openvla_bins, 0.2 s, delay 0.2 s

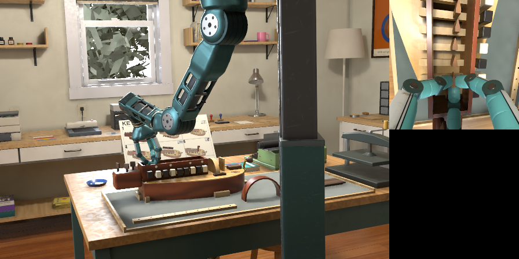R -155 123 1685, 30 95 3, -12 7 -99, 4, tips 0 -11 151, 9 5 151, -8 5 151. Base. Camera 503, -3 -99 -14

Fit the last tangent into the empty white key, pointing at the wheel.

127 130 128 128 128 128 0 128 128 128 128 128 128 128 128 128 128 128 128
